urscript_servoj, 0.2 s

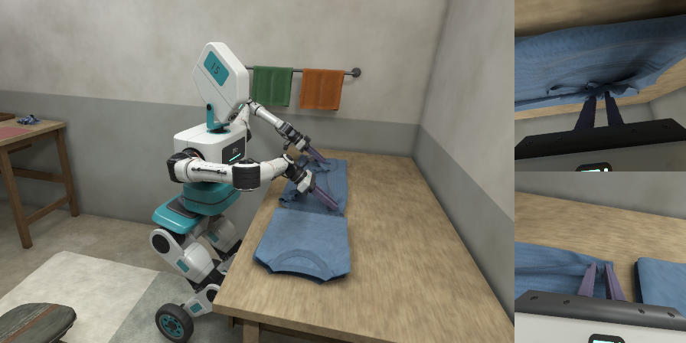R joints 101 16 -101 107 -138 75 -88, 578 28 829, 80 15 -59, 19 -98 0, 20. L joints 49 122 -60 136 -128 30 -118, 424 486 839, 79 15 -59, -19 98 0, 20. Torso joints 156. Base. Camera 747 -1149 1432, -37 85 -38, 91 41 3
servoj([1.7593, 0.2735, -1.7644, 1.8622, -2.4031, 1.3019, -1.5335]) # right
rq_move(215) # right
servoj([0.8594, 2.1355, -1.0544, 2.3679, -2.2413, 0.5254, -2.0614]) # left
rq_move(214) # left
set_torso([0.156])
set_base([0.000, 0.000, 0.0000])

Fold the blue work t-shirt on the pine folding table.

servoj([1.7632, 0.2866, -1.7581, 1.8968, -2.3826, 1.3191, -1.5259]) # right
servoj([0.8344, 2.1743, -1.0371, 2.3843, -2.1864, 0.5128, -2.0898]) # left
